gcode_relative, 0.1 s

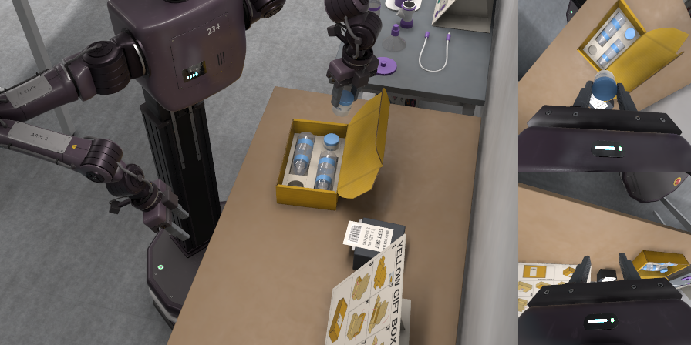R 354 -239 196, 23 42 -88, -85 52 2, 53. L 395 224 361, -14 -9 -99, 12 99 -11, 43. Base. Camera 1286 -610 1456, -56 36 -74, 59 80 -6

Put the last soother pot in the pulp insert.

T1 G91 G1 X-0.1 Y-0.6 Z-0.1
T2 G91 G1 X-8.2 Y-15.7 Z-14.7 A-1.0 B0.5 C0.5 S35.6
